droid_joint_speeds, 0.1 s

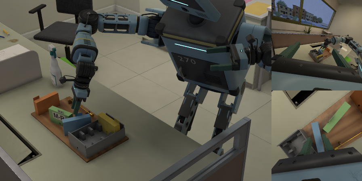R joints 139 55 -124 100 -104 68 87, 574 -388 141, 27 -21 -94, -62 -78 0, 37. L joints 62 66 6 136 -74 45 3, 427 209 484, 53 -84 -7, -84 -54 8, 110. Torso joints 349. Base. Camera 1651 731 1164, -69 -49 -52, -56 83 -4

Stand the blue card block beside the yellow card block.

[-0.04, 0.04, 0.06, 0.02, -0.04, 0.03, -0.01, 0.66, 0.02, 0.01, 0.01, 0.00, 0.01, 0.00, 0.01, 0.00, -0.006, 0.000, 0.000, 0.00]
